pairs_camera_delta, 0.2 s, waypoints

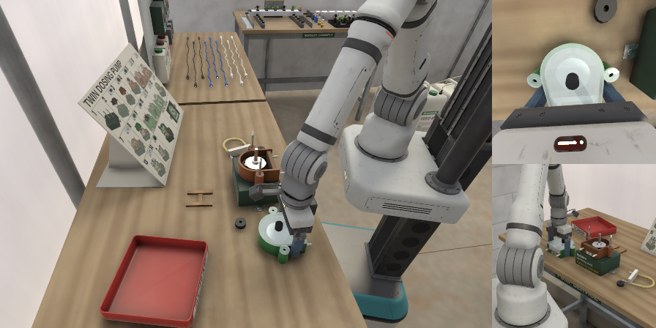R 102 166 675, -3 76 65, -16 -64 75, 92. Base. Camera 575, 3 -77 -64

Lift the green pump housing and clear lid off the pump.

position x=+0 y=+0 z=+0 rotation rx=+0.0 ry=-0.1 rz=-0.3 grip=+12 | base forward=+0 left=+0 turn_left=+0.0
